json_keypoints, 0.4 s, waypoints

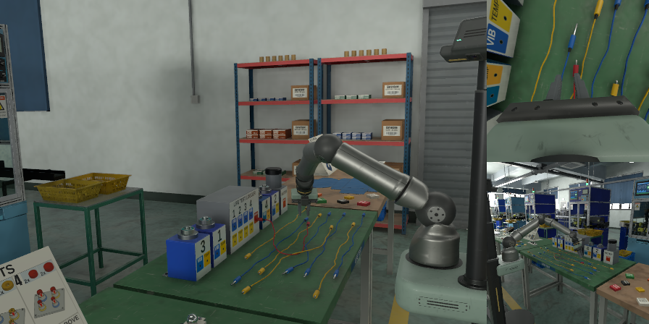R 570 -392 65, 14 -40 -91, -95 -32 0, 24. Base. Camera 52 1442 587, 40 -91 -15, -92 -40 -3
{"arm": {"points": [553.4, -344.8, 173.8, 590.7, -385.3, 64.9, 549.0, -399.5, 64.8]}, "base": [0.0, 0.0, 0.000]}

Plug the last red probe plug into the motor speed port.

{"arm": {"points": [546.5, -360.1, 153.3, 577.8, -405.2, 44.3, 534.5, -413.7, 44.3]}, "base": [0.0, 0.1, 0.000]}
